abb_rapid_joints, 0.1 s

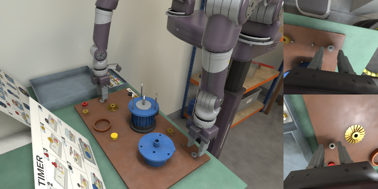R joints 8 72 17 79 0 13 -8, 462 -242 54, 0 0 -100, 0 100 0, 38. L joints 14 65 21 109 0 -15 -14, 324 256 67, 1 0 -100, 0 100 0, 40. Torso joints 933. Base. Camera 784 547 639, -48 -67 -57, -83 56 3
T_ROB_R: MoveAbsJ [7.6,71.6,17.1,78.6,0.0,12.7,-7.6], vmax, fine, tool0;
T_ROB_R: g_MoveTo 38.4;
T_ROB_L: MoveAbsJ [14.3,64.9,20.6,109.3,0.0,-15.2,-14.2], vmax, fine, tool0;
T_ROB_L: g_MoveTo 40.3;
Set_torso [932.9];
Set_base [0.0,0.0,0.0];

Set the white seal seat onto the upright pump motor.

T_ROB_R: MoveAbsJ [7.4,72.2,16.8,77.9,0.0,13.1,-7.3], vmax, fine, tool0;
Set_base [0.1,0.1,0.0];
